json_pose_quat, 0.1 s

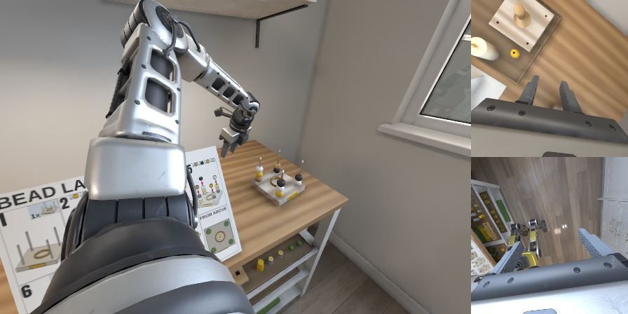R 305 -352 446, 0 0 -100, 0 -100 0, 110. L 332 609 156, -15 38 -91, 92 38 0, 42. Base. Head 62 30. Camera 83 80 466, 41 77 -50, 88 -47 0
{"right": {"position": [0.305, -0.352, 0.446], "rotation": [0.001, 1.000, 0.000, 0.000], "gripper": 0.110}, "left": {"position": [0.332, 0.609, 0.156], "rotation": [0.171, -0.544, -0.813, -0.116], "gripper": 0.042}, "base": [0.000, 0.000, 0.000], "head": [1.080, 0.518]}

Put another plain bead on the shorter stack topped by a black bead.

{"left": {"position": [0.306, 0.624, 0.148], "rotation": [0.185, -0.437, -0.875, -0.094]}, "head": [1.078, 0.519]}
